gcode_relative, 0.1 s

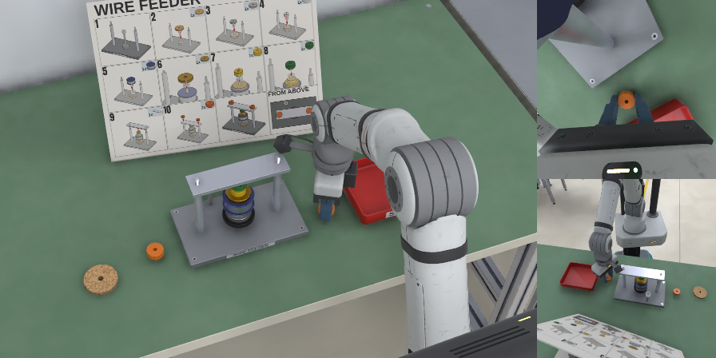R 527 -175 870, 0 0 -100, 71 -70 0, 28. Camera -191 506 2099, 52 -39 -76, -59 -81 2

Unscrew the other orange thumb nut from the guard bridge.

G91 G1 X0.0 Y0.0 Z0.0 A0.0 B0.0 C0.0 S38.4
